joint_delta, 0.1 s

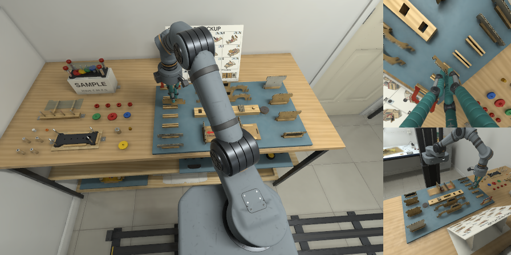R joints -14 -9 48 76 -18 65 -79, 628 218 97, 1 0 -100, -100 9 -1, 9. Torso joints 774. Base. Camera 10 166 775, 54 -3 -84, -6 -100 0

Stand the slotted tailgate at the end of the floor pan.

R528511412629514451582498
